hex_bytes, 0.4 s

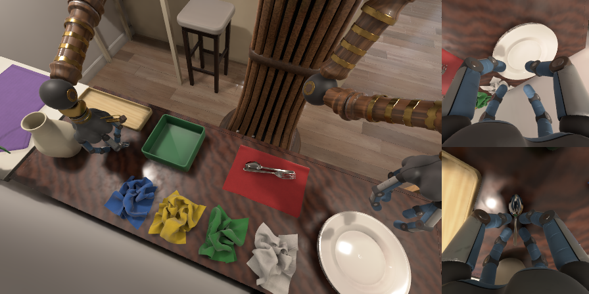R -414 719 388, 5 100 1, -61 4 -79, 28, tips 0 -24 179, 24 0 179, 0 24 178, -24 0 179. L 470 557 111, -14 93 -35, 97 6 -23, 60, tips 0 40 179, 39 0 179, 0 -39 179, -40 0 179. Base. Camera 745, 2 88 47, 100 -2 0

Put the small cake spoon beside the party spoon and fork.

8877817C07D37E0800CC38007C28008458007FF8008457FF7C58007FF800800800800800800B13800800800800800800800800800800800800800800800
